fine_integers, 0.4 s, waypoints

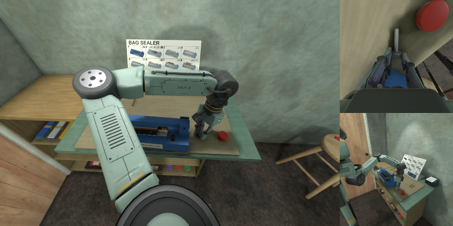R 563 -152 37, -7 13 -99, -87 -49 0, 22. Base. Camera 236 -3 517, 69 -2 -73, -4 -100 0
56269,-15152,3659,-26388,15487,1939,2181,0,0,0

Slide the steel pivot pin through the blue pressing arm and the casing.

53137,-12294,17251,-28370,11778,1332,1413,7,-4,-2
